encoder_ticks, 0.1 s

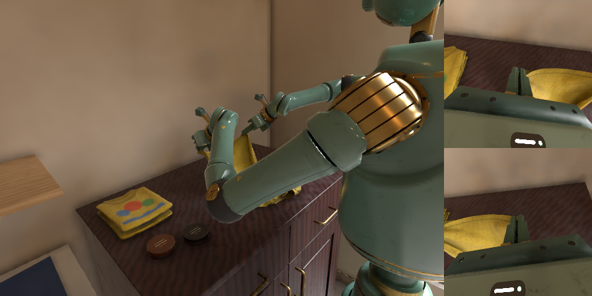R joints 84 34 -92 99 50 -70 -87, 622 -117 169, 78 13 -61, 17 -99 0, 3. L joints 49 24 -43 100 43 -86 -118, 626 132 171, 78 -14 -60, -17 -99 0, 3. Torso joints 404. Base. Camera -73 672 487, 69 -64 -35, -70 -72 -6
3005,2438,998,3179,2619,1251,1054,3,2609,2320,1555,3184,2538,1069,708,3,404,0,0,2048

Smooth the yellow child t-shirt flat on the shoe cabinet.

3029,2482,1012,3259,2620,1239,1054,5,2611,2352,1571,3262,2571,1047,711,5,404,0,0,2048
